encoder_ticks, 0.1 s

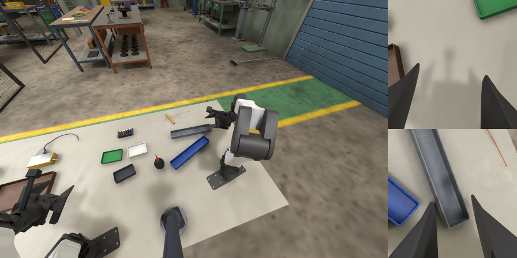R joints -41 -19 138 44 49 72, 318 -336 118, 60 34 -72, 79 -38 48, 44. L joints -41 -43 151 41 56 104, 296 330 120, 69 -15 -71, -55 -74 -38, 75. Camera -92 -37 642, 57 -31 -76, -47 -88 0
1579,1831,3615,2545,2608,2865,44,1586,1560,3769,2513,2682,3233,75

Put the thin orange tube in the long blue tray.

1658,1844,3582,2528,2683,2925,44,1586,1560,3769,2513,2682,3233,75
